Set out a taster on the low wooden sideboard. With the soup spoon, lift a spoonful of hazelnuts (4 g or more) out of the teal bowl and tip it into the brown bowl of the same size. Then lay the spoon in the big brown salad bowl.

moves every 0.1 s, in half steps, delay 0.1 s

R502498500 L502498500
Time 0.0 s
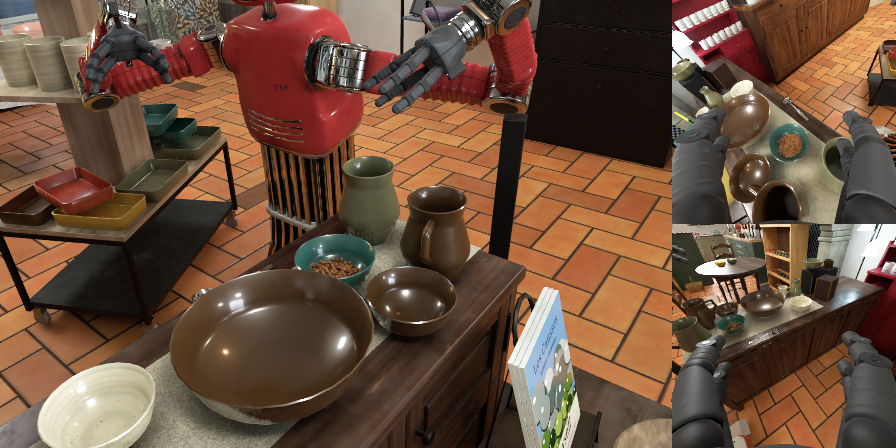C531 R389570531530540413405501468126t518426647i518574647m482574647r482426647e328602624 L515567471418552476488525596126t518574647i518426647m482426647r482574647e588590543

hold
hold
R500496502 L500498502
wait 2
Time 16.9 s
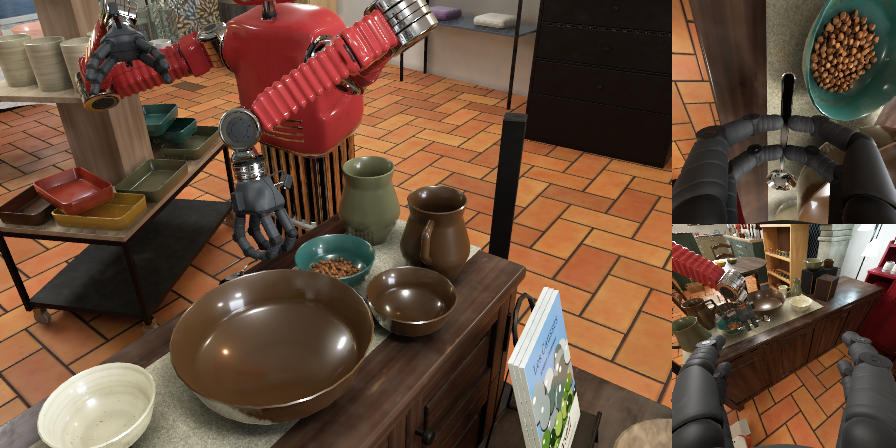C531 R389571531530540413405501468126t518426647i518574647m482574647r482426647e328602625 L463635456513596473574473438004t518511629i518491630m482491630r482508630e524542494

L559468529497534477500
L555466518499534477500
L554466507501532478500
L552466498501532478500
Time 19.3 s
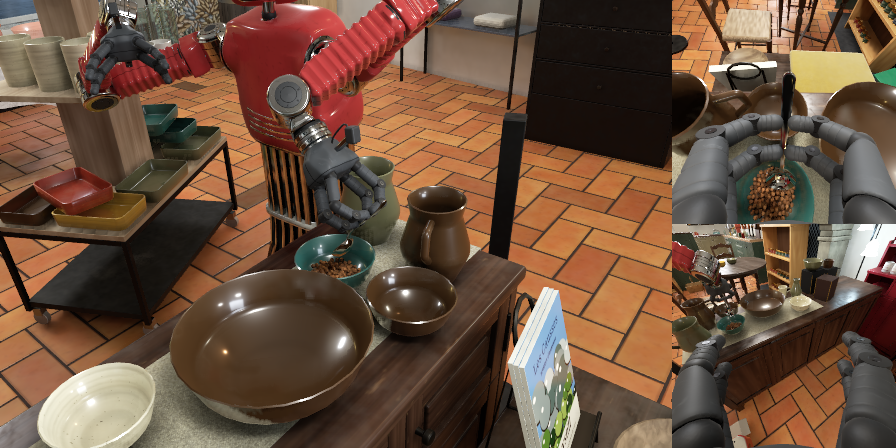C531 R389571531530540413405501468126t518426647i518574647m482574647r482426647e328602624 L506610437550569448430497429004t518511629i518491630m482491630r482508630e540532507

L505504489505512487500
L503500495
hold
hold
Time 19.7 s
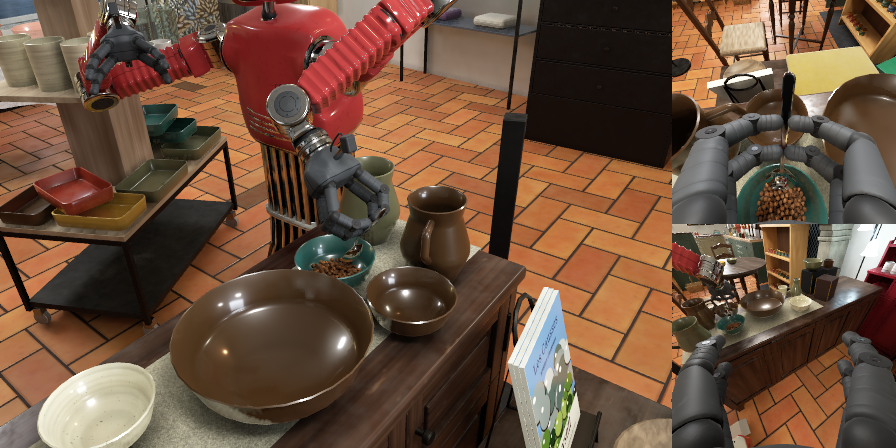C531 R389571531530540413405501468126t518426647i518574647m482574647r482426647e328602624 L507611435551567447425505434004t518511629i518491630m482491630r482508630e538532505

hold
L499502506496502501500
L498510508492504500500
L497524512489504502500
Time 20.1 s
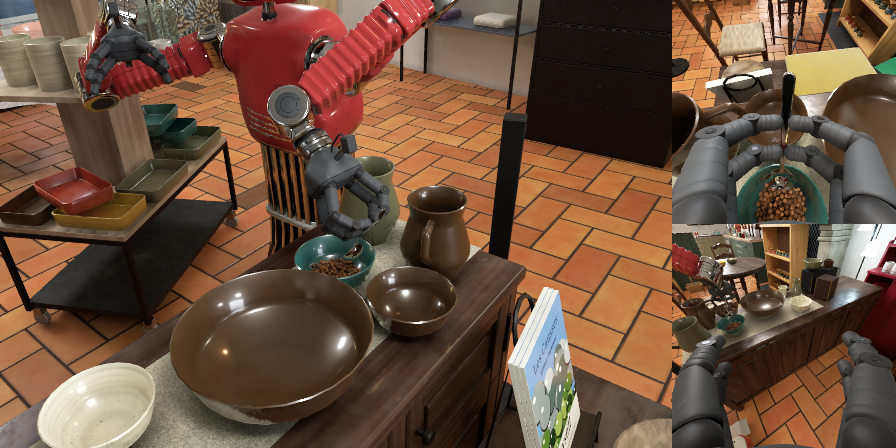C531 R389571531530540413405501468126t518426647i518574647m482574647r482426647e328602624 L507612435551566445424504435004t518511629i518491630m482491630r482508630e538532505

L497534512489504502500
L497540512
L496538507498502501500
L496534507501502502500
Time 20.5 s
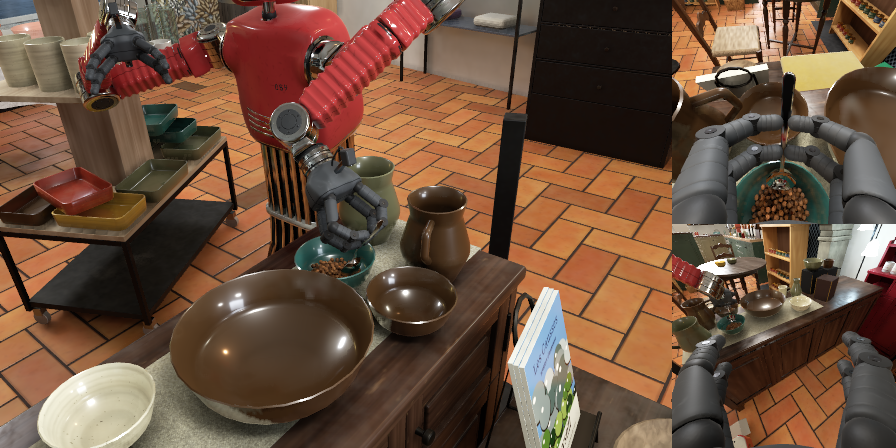C531 R389571531530540413405501468126t518426647i518574647m482574647r482426647e328602624 L506619437549563440423500436004t518511629i518491630m482491630r482508630e538535504

L496530507
L496522509505500503500
L496518509507500506500
L499516506512500509500
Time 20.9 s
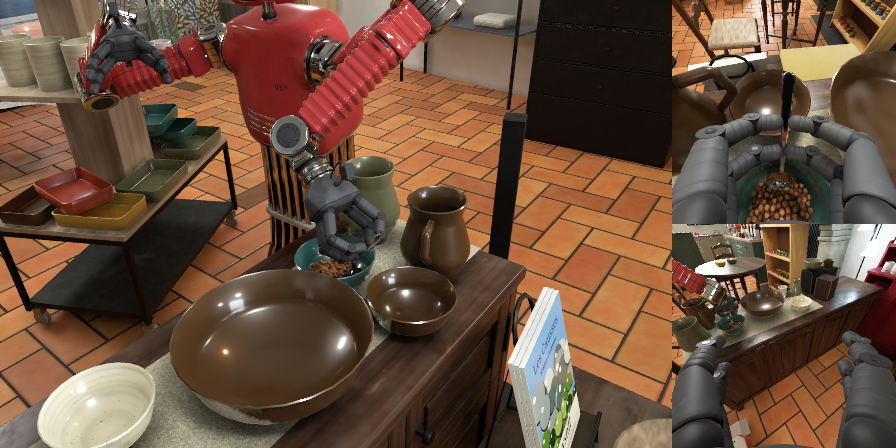C531 R389571531530540413405501468126t518426647i518574647m482574647r482426647e328602624 L505625438547566441422500437004t518511629i518491630m482492630r482508630e536537501

L499514504516500512500
L500510502517500514500
L500512502517500514500
L501510502516500512500
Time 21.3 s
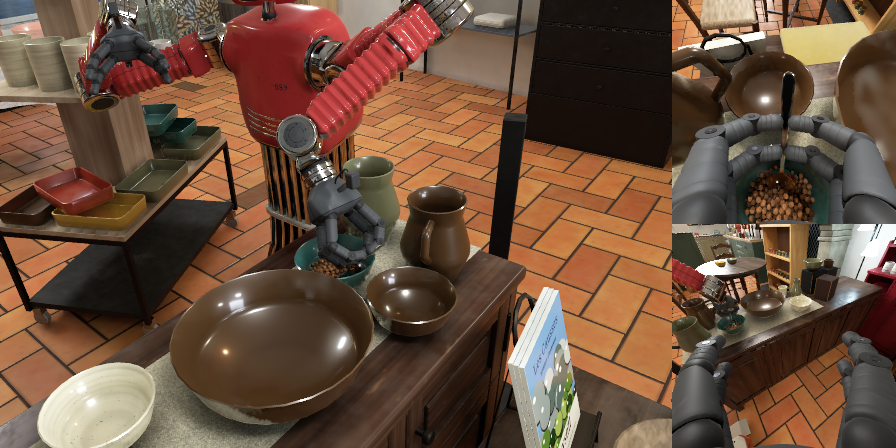C531 R389571531530540413405501468126t518426647i518574647m482574647r482426647e328602624 L504629439541575449423500437004t518511630i518491630m482492630r482508630e540540502

L499508504514500512500
L499508506514500510500
L496508507514500510500
L496508507512500511500
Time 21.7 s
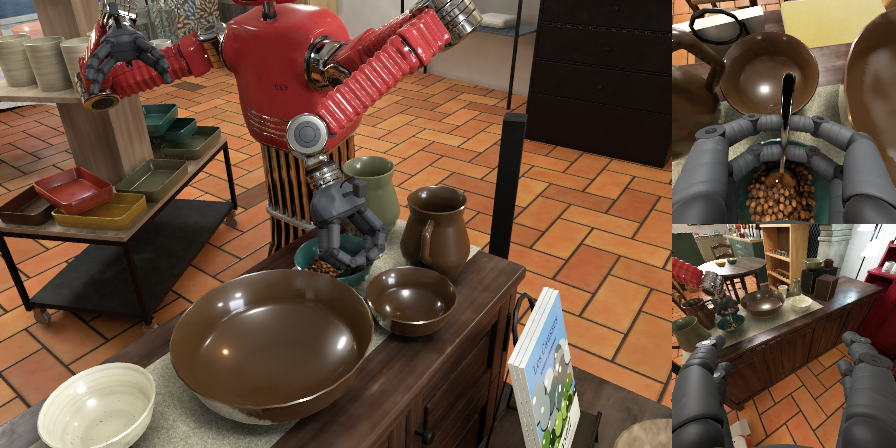C531 R389570531530540413405501468126t518426647i518574647m482574647r482426647e328602624 L504631440535583457423501437004t518511630i518491630m482492630r482508630e545543502

L494508507512500511500
L496508507512500509500
L496508507512500509500
L496508507512500509500
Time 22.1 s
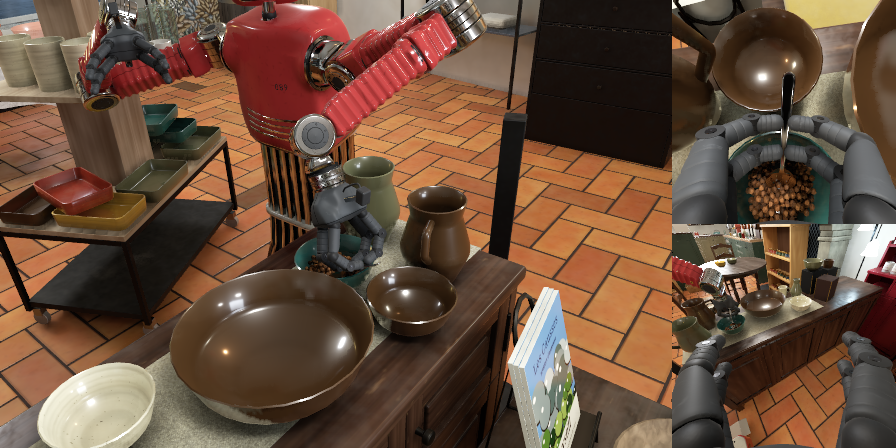C531 R389571531530540413405501468126t518426647i518574647m482574647r482426647e328602624 L502634441529589465422501437004t518511630i518491630m482492630r482508630e547545502

L496504507514500512500i500505496
L496502507514500512500
L496498507512500511500
L499496506512500509500
